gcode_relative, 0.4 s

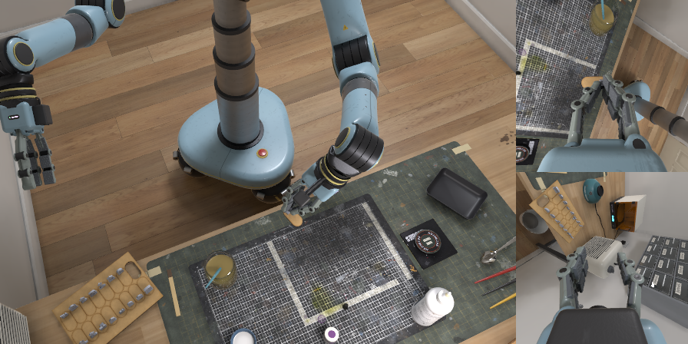R 776 -37 1075, 68 44 -59, 49 32 81, 52. L 583 405 935, 24 -40 -88, -45 -85 27, 3. Camera 991 505 1788, -47 -20 -86, -37 93 -2

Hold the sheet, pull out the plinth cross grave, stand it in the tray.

T2 G91 G1 X-61.6 Y79.7 Z-35.6 A-0.6 B-0.5 C1.8 S0.0
